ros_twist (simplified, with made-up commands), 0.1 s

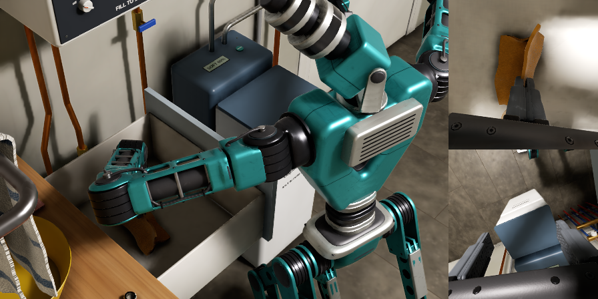R 380 -195 1018, 0 0 -100, 0 100 0, 94. L 354 383 737, 0 0 -100, -9 100 0, 3. Camera -669 788 2041, 59 -38 -71, -54 -84 0

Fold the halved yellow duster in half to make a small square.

right_twist: {linear: {x: 0.000, y: 0.000, z: 0.000}, angular: {x: 0.00, y: 0.00, z: 0.00}}
right_gripper: {position: 0.094}
left_twist: {linear: {x: -0.004, y: 0.014, z: 0.031}, angular: {x: 0.00, y: 0.00, z: 0.00}}
left_gripper: {position: 0.000}
